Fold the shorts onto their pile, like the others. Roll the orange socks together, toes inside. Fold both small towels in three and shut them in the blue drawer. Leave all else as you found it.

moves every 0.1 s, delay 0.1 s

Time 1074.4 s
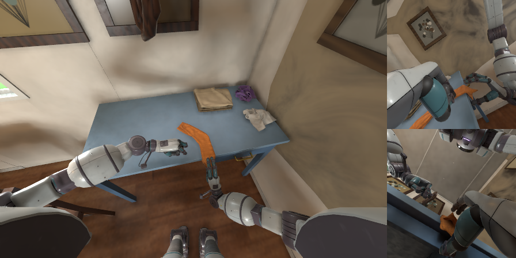C552 R524689336479475594505403475099t521498653i530618655m506618655e599647251 L487664340556582512420558483000t530445600i526440654m508445593e356610257 E500552

R500494500t500503500i500496500m500496500
R500495499t500502500i500499500m500499500
R500495498t500499500
R501495498t500503500i500497500m500498500
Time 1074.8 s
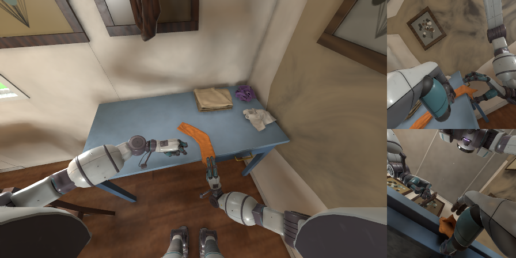C552 R524687336480474594505403475093t521502653i529615655m506615655e601647251 L487664340556582512420558483000t530445600i526440654m508445593e356610257 E500552

R501495497t500504500i500496500m500495500
R501495496i500496500
R501495496t500504500i500496500m500495500
R501496495t500504500i500496500m500495500
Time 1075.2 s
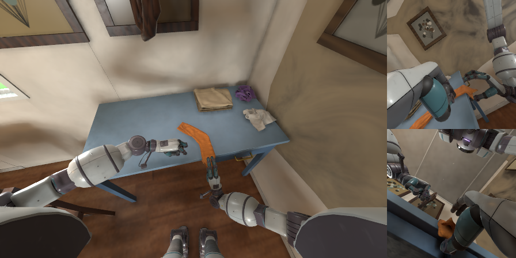C552 R524685335480474594505403475086t521505653i529612655m506612655e603646250 L487664340556582512420558483000t530445600i526440654m508445593e356610257 E500552

R501496495t500504500i500496500m500495500
R501496495t500504500i500495500m500495500
R501496496t500504500i500495500m500496500
R501496496t500504500
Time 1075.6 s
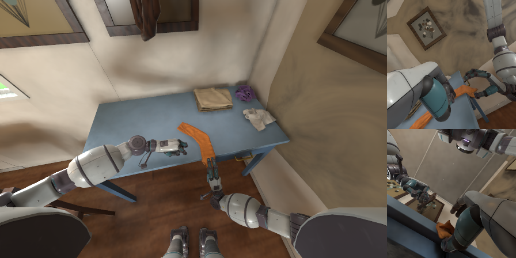C552 R524683333480474594505403475077t521509653i529607655m506606655e605645249 L487664340556582512420558483000t530445600i526440654m508445593e356610257 E500552

R501495496499500500500
R501495496t500500499m500499500
R501495496499500500500t500503500i500496500m500495500
R500495496499500500500t500504500i500495500
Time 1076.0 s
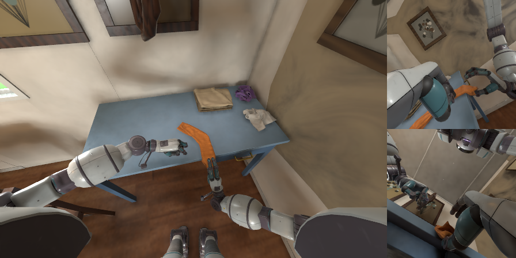C552 R525681332480475595505403476070t521513653i529603655m506604655e607644248 L487664340556582512420558483000t530445600i526440654m508445593e356610257 E500552

R500495496498500500500t500505500m500495500
R500494497498500500500t500504500i501495500m500495500
R501495499498500499500t500504500i501495500m500495500
R501495500498500499500t500504500i500495500m500495500
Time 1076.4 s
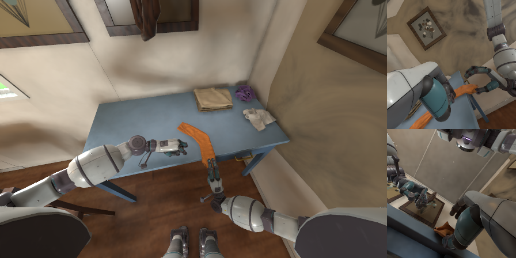C552 R525679330480478595504402478061t521517653i529598655m506598655e610643246 L487664340556582512420558483000t530445600i526440654m508445593e356610257 E500552

R500497501498500499500t500504500i500496500m500496500
R499497503498500500500t500504500i500496500m500497500
R499498504498500500500t500504500
R500499503498500500500t500499500i500499500
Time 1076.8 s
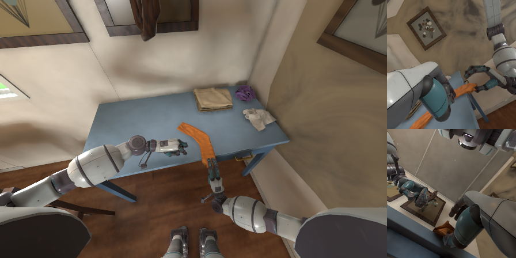C552 R525678331480481596503402481052t522521653i530593655m506592655e612642246 L487664340556582512420558483000t530445600i526440654m508445593e356610257 E500552

R500500502t500503500i500497500m500498500
Rt499500500i500499500m500499500
Rt500501500
Rt500502500i500501500
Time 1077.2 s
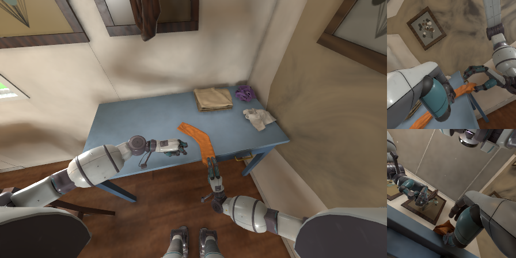C552 R525677332480483596503402483046t521524653i530590655m506590655e613642246 L487664340556582512420558483000t530445600i526440654m508445593e356610257 E500552

hold
hold
hold
R500499500
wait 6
R499501500498499499500t500502500i500498500m500498500
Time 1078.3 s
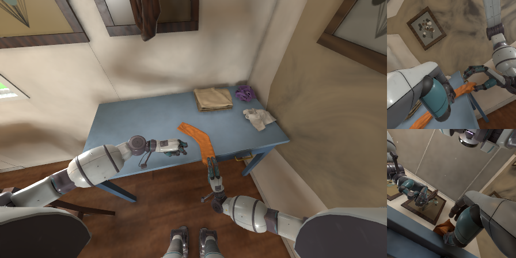C552 R525677332480483596503402483045t521525653i530590655m506590655e613642246 L487664340556582512420558483000t530445600i526440654m508445593e356610257 E500552

R499502500496499499500m500499500
R500502501495499499500t500506499i500496499m500498499
R500501501495500499500t500502500i500497500m500497500
R500501501495500499500t500504500i500495500m500495500
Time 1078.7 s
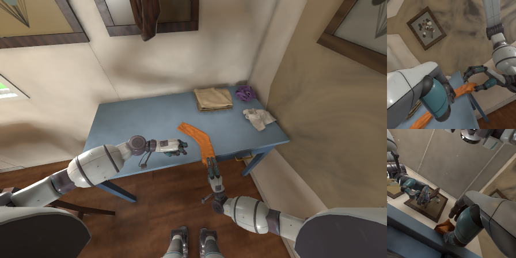C552 R524678332479488597502401488039t522529653i530587654m506588654e615641245 L487664340556582512420558483000t530445600i526440654m508445593e356610257 E500552

R500501500495500499500
R500502500495500499500t500504500i500495500m500495500
R500501500495500499500t500504500i500495500m500495500
R500501500495500499500i500495500m499495500
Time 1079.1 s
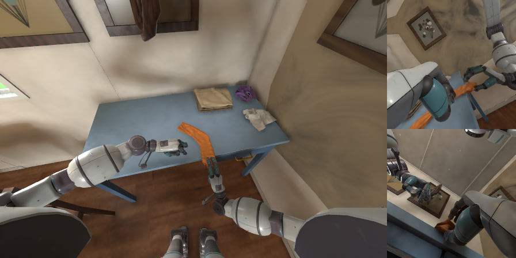C552 R524679332479495598501400495030t522532653i530582655m506583654e617639244 L487664340556582512420558483000t530445600i526440654m508445593e356610257 E500552

R500501500496500499500t500505500i500495500m499495500
R500502500496500499500i500495500m500495500
R500502500496500499500t499505500i500495500m500495500
R500501500496500499500t499504500i500495500m500495500
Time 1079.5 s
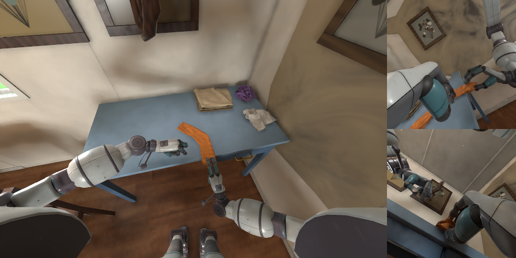C552 R524680332479501598499400501019t522537653i530576655m506577655e619638243 L487664340556582512420558483000t530445600i526440654m508445593e356610257 E500552

R500501500496500499500t500504500i500495500m500495500
R500502500495500499500t500504500i500495500m500495500
R500502499496500499500t500504500i500495500m500495500
Rt500504500i500494500m500495500
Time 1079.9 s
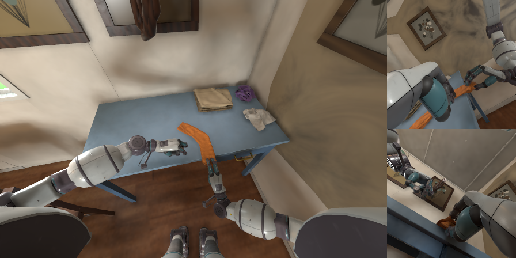C552 R524680332479507598498400506010t521541653i530571655m506571655e621637242 L487664340556582512420558483000t530445600i526440654m508445593e356610257 E500552

Rt500505500i500494500m500495500
Rt500505500i500494500m500494500
Rt500506500i500494499m500494500
Rt500505499m500495499
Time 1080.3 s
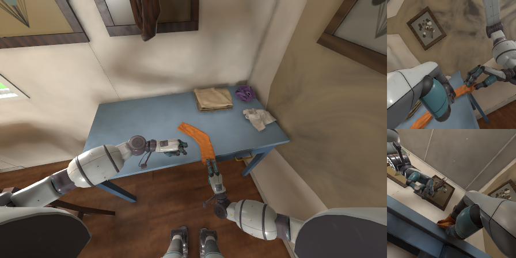C552 R524681332479508597498400508001t521543654i530566656m506565655e622637242 L487664340556582512420558483000t530445600i526440654m508445593e356610257 E500552

Rt500508498i499494498m500497498
Rt501513497i499490497m501496498
Rt501518495i499488496m501495497
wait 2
R501498501493500499500m500494498
R501497501487500498500
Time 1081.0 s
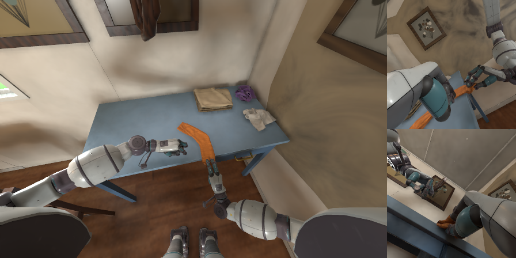C552 R524681332479508597498400508000t521544655i530564655m506563655e622637242 L487664340556582512420558483000t530445600i526440654m508445593e356610257 E500552

R501495501484500497500
R500495500484499497500m501495497
R500494501484499497500
R500494502484500496500e518485499
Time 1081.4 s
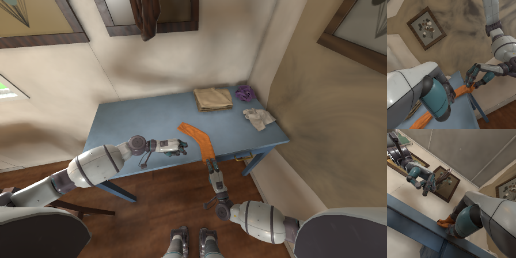C552 R525680333480528594494404527000t521544655i530564655m505562655e628632239 L487664340556582512420558483000t530445600i526440654m508445593e356610257 E500552

R499494502483500496500
R500494503483500496500
R500494502484500497500
R499495502484499497500
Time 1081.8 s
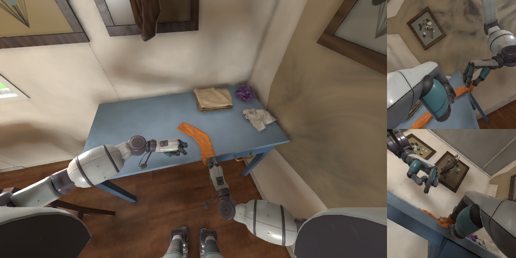C552 R525679333482550585490413549000t521543655i530564655m506562655e635626238 L487664340556582512420558483000t530445600i526440654m508445593e356610257 E500552

R499495503483499497500
R499494504483500496500
R499494504483500496500
R499494504482500496500e508489515
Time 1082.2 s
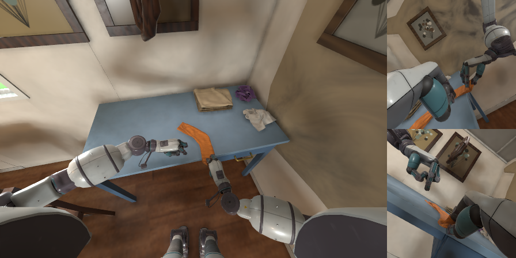C552 R524678334485568571486427567000t521543655i530564655m506562655e639623239 L487664340556582512420558483000t530445600i526440654m508445593e356610257 E500552

R500495505482500496500
R499495506481500496500
R498496505481500496500
R498494506481500496500
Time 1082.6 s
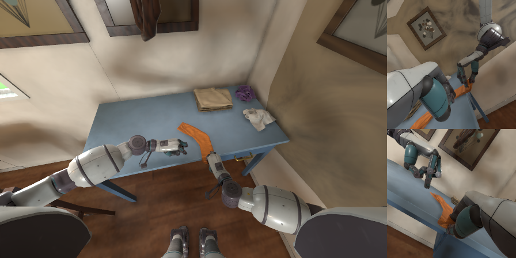C552 R524677335489585552482447583000t521543655i530563655m506562655e641619246 L487664340556582512420558483000t530445600i526440654m508445593e356610257 E500552

R499495506481500496500
R499496507481500496500e499490533
R499496507481500496500e497490535
R498496507480500496500
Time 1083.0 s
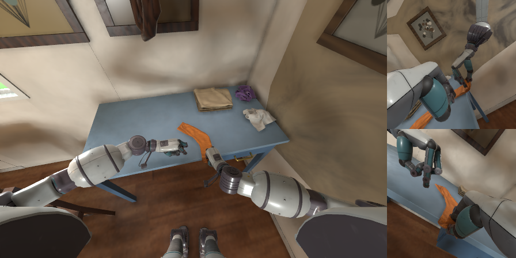C552 R524676337493594532480467592000t521543655i530563655m506562655e641616256 L488664340556582512420558483000t530445600i526440654m508445593e356610257 E500552

R498497506480500496500
R498496507481500496500
R499497507482500496500
R498497508481500496500
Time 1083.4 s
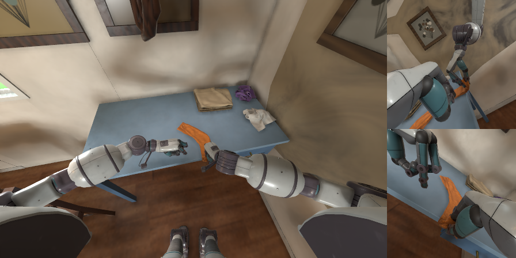C552 R524675338499600504479496598000t521543655i530563655m506562655e638614269 L487664340556582512420558483000t530445600i526440654m508445593e356610257 E500552

R498498508481500496500
R498497508481500496500e486495531
R499498508482500496500e486495529
R499498509482500496500e484496528
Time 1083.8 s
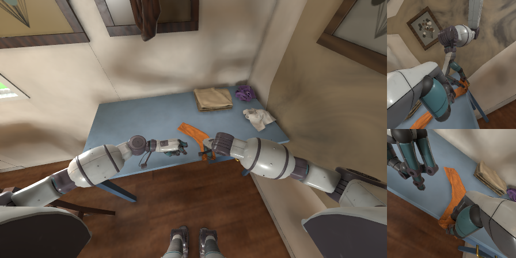C552 R523674340505597478479522595000t521543655i530563655m506562655e633612280 L487664340556582512420558483000t530445600i526440654m508445593e356610257 E500552

R498499508483500496500
R498499508483500497500
R498500507484500497500
R498499507484500497500
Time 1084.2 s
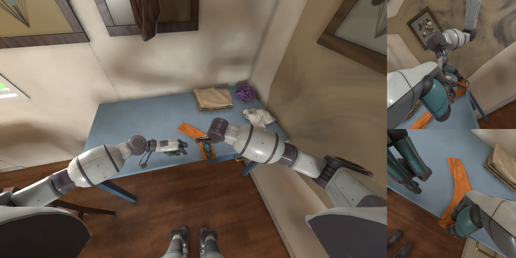C552 R523673342510589456481545587000t521543655i530563655m506562655e626611290 L487664340556582512420558483000t530445600i526440654m508445593e356610257 E500552

R499500507485500496500
R499500507485500496500
R498500506486500497500
R498500506487500497500
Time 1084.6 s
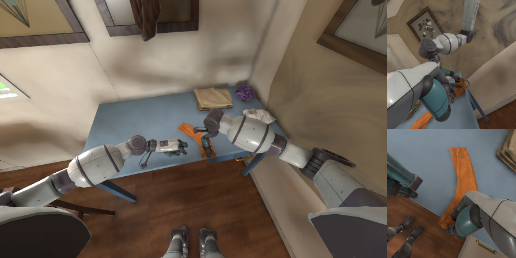C552 R522673343513577438483564575000t521543655i530563655m506562654e619611298 L487664340556582512420558483000t530445600i526440654m508445593e356610257 E500552

R499501505488500497500
R499501505488500497500
R499501505488500497500
R499501505489500498500
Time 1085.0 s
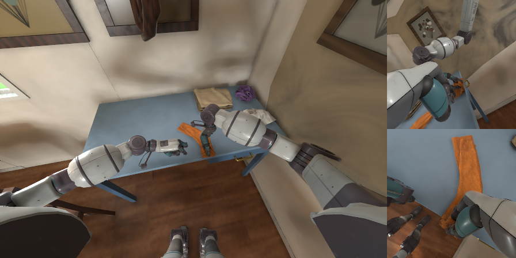C552 R522672345516566426486575564000t521543655i530563655m506562654e611612304 L487664340556582512420558483000t530445600i526440654m508445593e356610257 E500552

R500501503493499498500
hold
hold
R500500499
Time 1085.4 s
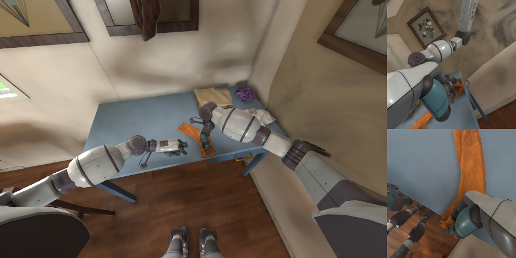C552 R522672346518555419488583554000t521543655i530563655m506562654e607612307 L487664340556582512420558483000t530445600i526440654m508445593e356610257 E500552

hold
hold
hold
hold
R500499500504501501500
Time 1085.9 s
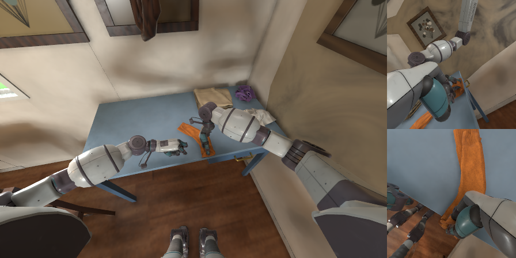C552 R522672346518556419488583554000t521543655i530563655m506562654e607612307 L487664340556582512420558483000t530445600i526440654m508445593e356610257 E500552

R500499499509501502500
R500499500512501503500t501515496i500493498m500498499
R499499500513501503500t501511498i500498499m500501500
R500500501514500503500t500504498i500508501m500507500e518497490
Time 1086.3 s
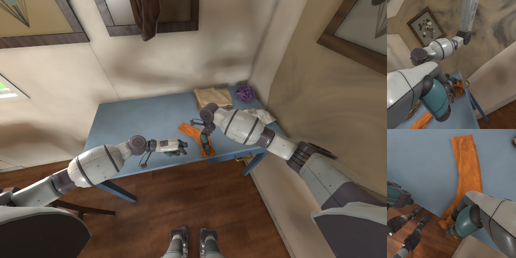C552 R521672346516565426486576564000t521543655i530563655m506562655e610612305 L487664340556582512420558483000t530445600i526440654m508445593e356610257 E500552

R499501501515500504500t501508498i500506501m500503500
R500501502516500504500t501506498i500511501m500506500
R500500501516500504500t501508498i500506499m500502500
R501500500517500503500t501503498i500508497m500505499
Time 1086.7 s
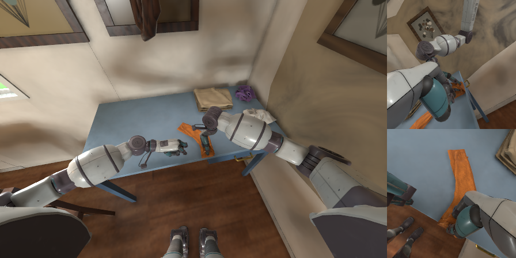C552 R521673347512580442483560578002t521547654i530570657m506568655e617611299 L487664340556582512420558483000t530445600i526440654m508445593e356610257 E500552

R500501499517501503500t501503499i500504497m500501500
R500501500517500504500t501497499i499506497m500504499
R500501501517500504500t500495500i500502500m500503500
R500502500517500504500t500490500i500503501m500506500
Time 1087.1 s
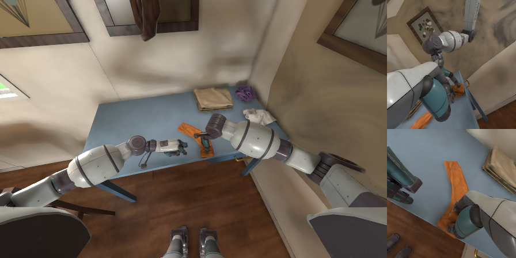C552 R521673348509591459481542589004t522549652i530575653m506571654e624611293 L487664340556582512420558483000t530445600i526440654m508445593e356610257 E500552

R500502500517500504500t500492501i500500502
R500502500516500503500t500491501i500503501m500506500
R500501500515500503500t500496501i500501501m500503500e511502482
R500501500515500503500t500494500i500505500m500505500
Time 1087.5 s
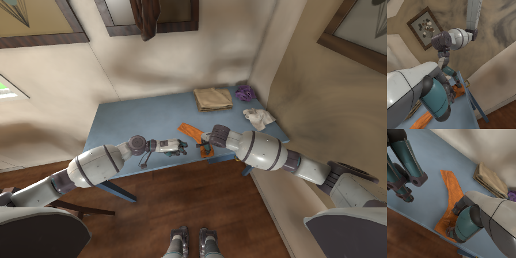C552 R521674350504599484480517596020t522538653i530578654m506579654e629613285 L487664340556582512420558483000t530445600i526440654m508445593e356610257 E500552

R500502500514500503500t500498500i500501500m500501500
R500502499513500503500t500496500i500504500m500504500
R500502500512500503500t500499500i500501500m500501500
R500501500511500503500t500495500i500505500m500505500
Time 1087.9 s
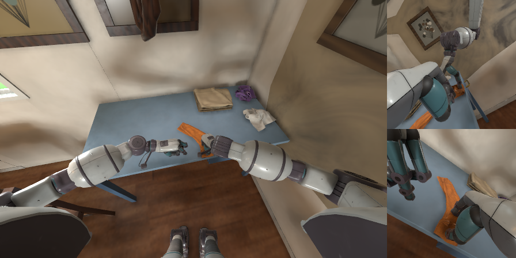C552 R520674351499600502479497598027t521534653i530582655m506582654e633614278 L487664340556582512420558483000t530445600i526440654m508445593e356610257 E500552

R500500500511500502500t500498500i500501500m500501500
R500499499510501502500t500495500i500504500m500504500e505503488
R501499499509500502500t500493500i500506500m500506500
R501500500506500501500t500492500
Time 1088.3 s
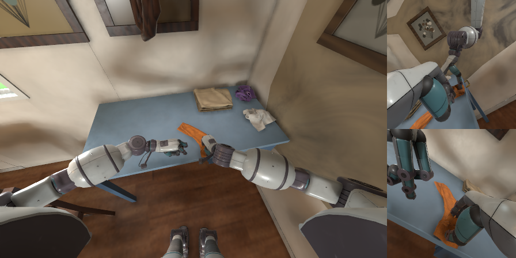C552 R520674351496599515480484597033t521531653i530584655m506585654e635616272 L487664340556582512420558483000t530445600i526440654m508445593e356610257 E500552

Rt500493500
Rm500501500
hold
Rt500499500
Rt501500500
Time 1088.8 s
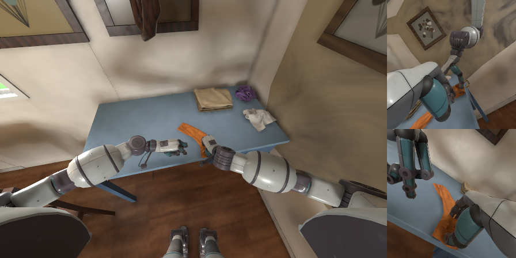C552 R520674351496598520480479596047t521523653i530590655m506591654e635616270 L487664340556582512420558483000t530445600i526440654m508445593e356610257 E500552

Rt500501500
Rt500502500
R500500499501500500500i500498500m500498500
R500500496507500502500t500501500i500499500m500499500
R500500492514500503500t500504500i500497500m500499500
R501500490517499503500t500501500i500499500m500499500
R502500491516499503500t500504500i500495500m500495500
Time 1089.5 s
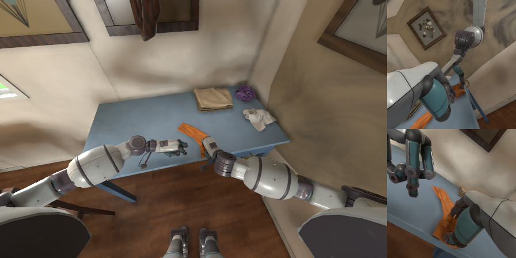C552 R520673350493595531480468593042t521526653i530588655m506589654e636618265 L487664340556582512420558483000t530445600i526440654m508445593e356610257 E500552

R502500493514500503500t500504500
R502502493512500503500i500495500m500495500
R501502494511500503500t500504500i500496500m500495500e501505482
R502503494510500502500t500504500i500495500m500495500e500504484
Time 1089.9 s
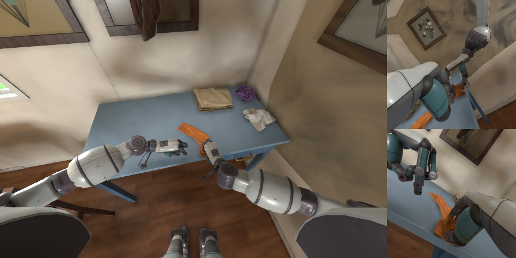C552 R521673347489587548481451585033t521530653i530583655m506584654e637621255 L487664340556582512420558483000t530445600i526440654m508445593e356610257 E500552

R501503495509501502500i500495500m500495500e499505485
R501503495508500502500t500503500i500495500m500495500e498505486
R501503495506500501500t500503500i500496500m500496500e499504489
R501503496504500500500t500503500i500495500m500495500e500502493
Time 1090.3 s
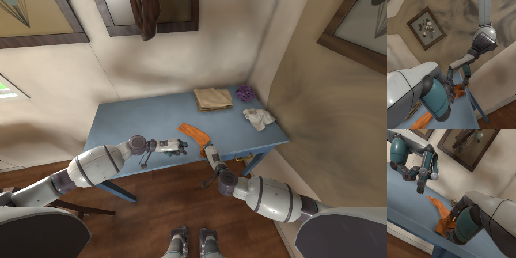C552 R521674346487581557483442580024t521534653i530578655m506578654e637622250 L487664340556582512420558483000t530445600i526440654m508445593e356610257 E500552

R501502499500500500500t500503501i500497500m500497500
R501502501495500499500t500503501i500496500m500496500
R501502502489500498500t500503500
R500502502486500497500t500504500
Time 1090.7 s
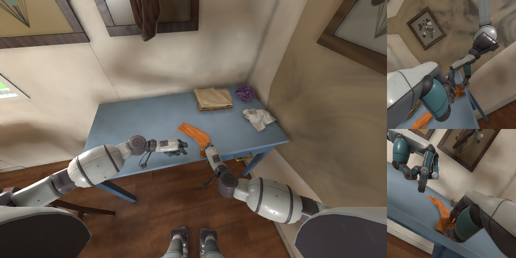C552 R521675345488582556483443580013t522540653i530573655m506573655e638622249 L487664340556582512420558483000t530445600i526440654m508445593e356610257 E500552

R499501503484500497500t500502500i500498500
R499501503484500496500t500505499i500496499m500498499
R499500504485500497500t499500501i500499500m500499500
R499500503486500497500t500501500i500498500e498492525
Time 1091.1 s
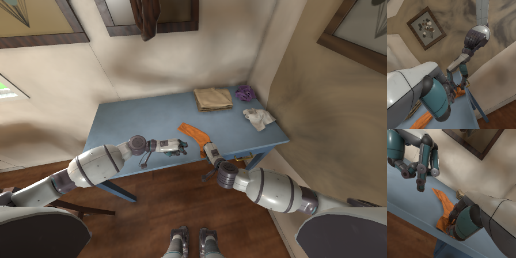C552 R521676346492593537480462590006t522545653i530570655m506571654e638620256 L487664340556582512420558483000t530445600i526440654m508445593e356610257 E500552

R499500503486500497500t500504499i500496499m500498500
R499500503486500497500t500501500i500499500m500499500
R499501503486500497500i500501500
R500500503486500497500t500499501i500502500m500501500
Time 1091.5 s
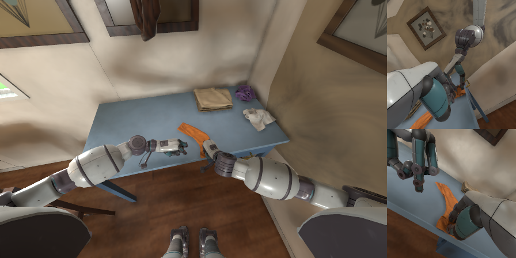C552 R521676346496598519480480596004t522546653i530570655m506570654e637617265 L487664340556582512420558483000t530445600i526440654m508445593e356610257 E500552

R500500503486500497500
R499500503487500497500i500501500
R499500502491500498500
hold
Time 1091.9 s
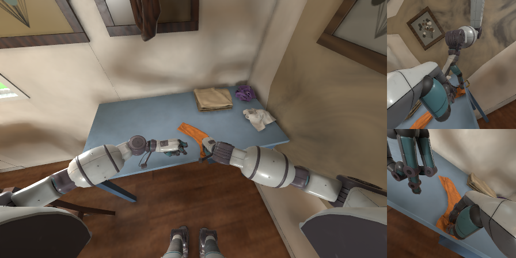C552 R521676346499600501479499598006t522545654i530571655m506571654e634616273 L487664340556582512420558483000t530445600i526440654m508445593e356610257 E500552

R501501500
hold
hold
L501500500500499500500
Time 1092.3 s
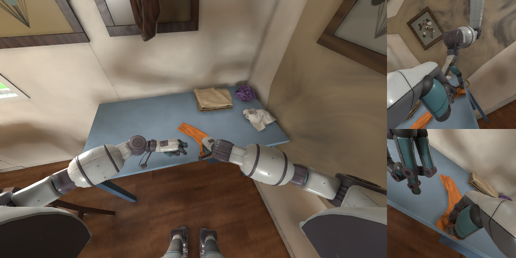C552 R521676346500600499479500598006t522545654i530571655m506571654e634615275 L487664340556582512420558483000t530445600i526440654m508445593e356610257 E500552

L503500500500498499500
L505500500501497499500
Ri500499500m500499501 L506500501501497498500
L507500500501497498500
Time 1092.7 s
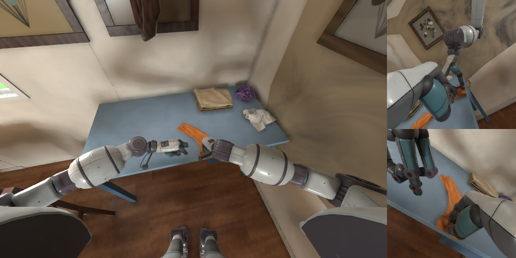C552 R521676346500600499479501598006t522545654i530571655m506571654e634615275 L489664341557581514421558481000t530445600i526440654m508445593e357611256 E500552

L507501500500497498500
L507501500500497499500
L506501501501497499500
L506500501501497499500
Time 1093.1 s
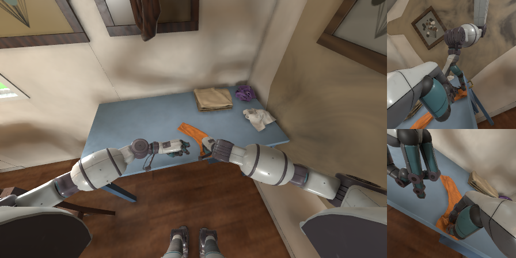C552 R521676346500600499479501598005t522545654i530571655m506570655e634615275 L491664341558580517423560478000t530445600i526440654m508445593e358613255 E500552

Rm500501499 L506500500501497499500
L506500500500497499500
L506501500500497498500
L506501501
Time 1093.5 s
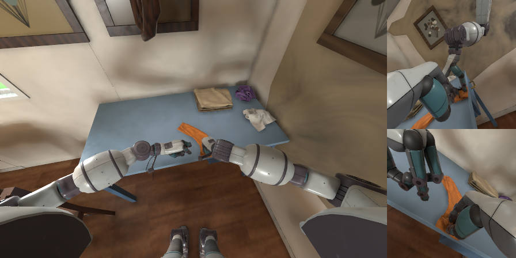C552 R521676346500600499479501598006t522545654i530571655m506571654e634615275 L494664341558579520425562475000t530445600i526440654m508445593e359614255 E500552

L506502501501498499500
L506501501501497499500
L506501500501497499500
Rm500500501 L506501500500497499500
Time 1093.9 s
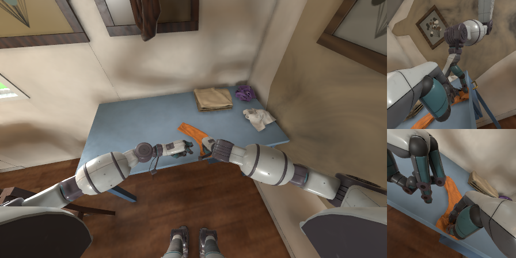C552 R521676346500600499479501598006t522545654i530570655m506571654e634615275 L496665341559577522427563473000t530445600i526440654m508445593e360616254 E500552

L506501501500497499500
L506501501501498499500
Ri500501500 L506501501501498499500
L506502501501498499500
